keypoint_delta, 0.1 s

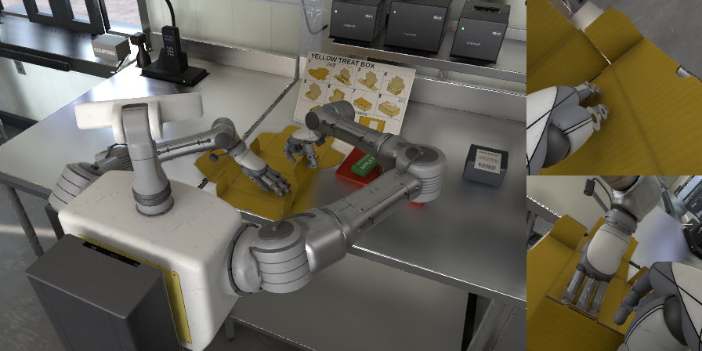R 105 859 1141, 2 100 0, -82 1 58, 22, tips 15 22 123, 17 74 124, 7 47 80, -11 44 71. L -41 985 1167, 2 100 6, -92 0 40, 40, tips 30 -104 102, 30 -153 107, 5 -166 109, -19 -157 105. Base. Camera 973, -1 62 78, 100 1 0

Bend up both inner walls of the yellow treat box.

R499506499481501510511500489t503519497i500500500m500501500r500498500 L504510499498496499471502511t499502502i499502502m499516515r500500500 B500500500
